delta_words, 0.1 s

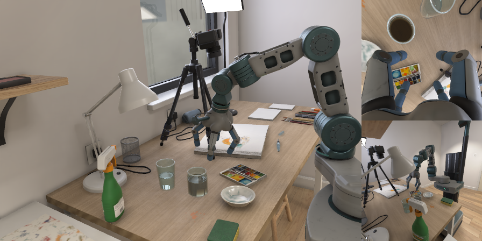R 91 435 1028, -14 95 26, 29 -21 93, 99, tips 0 -59 158, 59 0 158, 0 59 158, -59 0 157. Camera 578, -2 30 95, 100 7 0

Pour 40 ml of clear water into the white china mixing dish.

R left 32 up 9 near 6 tipaway 3 ccw 8 tipleft 2 open 1t500500500i500500500m500500500r499500501
